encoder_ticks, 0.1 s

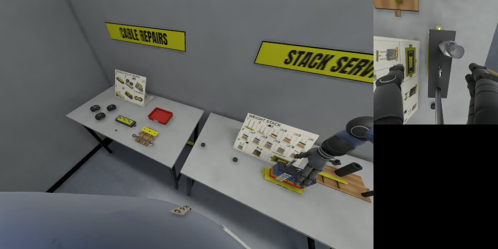R joints 99 59 -121 110 -67 -3 -40, 657 -428 175, -1 0 -100, -100 1 1, 152, tips 0 -88 179, 15 89 179, -15 87 180. Torso joints 891. Base. Camera 126 25 884, 59 29 -75, 43 -90 -1
3178,2723,670,3303,1284,2010,1587,152,0,-88,179,15,89,179,-15,87,180,891,0,0,2048

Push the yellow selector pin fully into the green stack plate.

3180,2724,671,3305,1281,2011,1589,152,0,-89,176,15,87,178,-15,87,178,891,0,0,2048
